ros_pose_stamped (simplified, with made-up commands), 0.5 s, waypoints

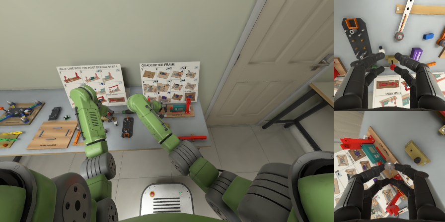R 562 15 114, 39 -43 -81, -58 57 -58, 18, tips 18 -16 146, 18 18 146, -18 6 143, -18 -6 143. L 519 360 115, 18 7 -98, -2 100 6, 21, tips 18 19 147, 18 -18 147, -18 -19 146, -18 19 147. Base. Head -2 54. Camera 107 0 740, 59 -2 -81, -3 -100 0
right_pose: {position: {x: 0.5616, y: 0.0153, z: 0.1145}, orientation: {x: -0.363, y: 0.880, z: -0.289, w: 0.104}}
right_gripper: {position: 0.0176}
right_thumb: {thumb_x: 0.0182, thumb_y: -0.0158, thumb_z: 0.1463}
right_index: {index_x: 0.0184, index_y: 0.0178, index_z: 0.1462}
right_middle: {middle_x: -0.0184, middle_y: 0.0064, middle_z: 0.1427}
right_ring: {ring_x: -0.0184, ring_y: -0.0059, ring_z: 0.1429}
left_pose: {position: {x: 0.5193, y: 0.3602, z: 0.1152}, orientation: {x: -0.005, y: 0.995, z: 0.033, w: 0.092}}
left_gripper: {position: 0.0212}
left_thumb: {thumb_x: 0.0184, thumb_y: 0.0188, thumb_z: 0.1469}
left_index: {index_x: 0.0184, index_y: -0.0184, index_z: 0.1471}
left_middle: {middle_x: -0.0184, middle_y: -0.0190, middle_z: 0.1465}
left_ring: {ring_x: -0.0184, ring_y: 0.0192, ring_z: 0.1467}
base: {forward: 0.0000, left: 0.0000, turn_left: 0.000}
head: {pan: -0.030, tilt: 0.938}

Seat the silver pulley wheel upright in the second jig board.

right_pose: {position: {x: 0.5677, y: 0.0189, z: 0.1149}, orientation: {x: -0.483, y: 0.820, z: -0.293, w: 0.094}}
right_gripper: {position: 0.0029}
right_thumb: {thumb_x: 0.0182, thumb_y: -0.0068, thumb_z: 0.1423}
right_index: {index_x: 0.0174, index_y: 0.0038, index_z: 0.1412}
right_middle: {middle_x: -0.0184, middle_y: 0.0034, middle_z: 0.1407}
right_ring: {ring_x: -0.0184, ring_y: -0.0029, ring_z: 0.1409}
left_pose: {position: {x: 0.5194, y: 0.3602, z: 0.1152}, orientation: {x: -0.005, y: 0.995, z: 0.033, w: 0.092}}
left_gripper: {position: 0.0213}
left_thumb: {thumb_x: 0.0184, thumb_y: 0.0181, thumb_z: 0.1470}
left_index: {index_x: 0.0184, index_y: -0.0185, index_z: 0.1471}
left_middle: {middle_x: -0.0184, middle_y: -0.0187, middle_z: 0.1465}
left_ring: {ring_x: -0.0184, ring_y: 0.0197, ring_z: 0.1470}
base: {forward: 0.0001, left: 0.0002, turn_left: 0.000}
